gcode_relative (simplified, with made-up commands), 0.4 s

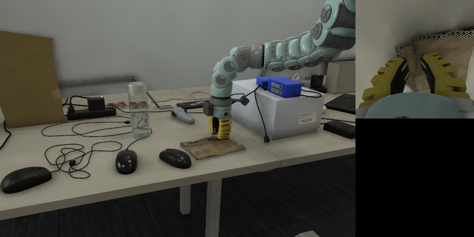R 538 141 31, 0 0 -100, -100 6 0, 20. Camera -242 732 437, 82 -46 -35, -49 -87 0

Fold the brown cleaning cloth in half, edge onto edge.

G91 G1 X-0.4 Y-0.7 Z-13.3 A0.0 B0.0 C0.0 S18.0
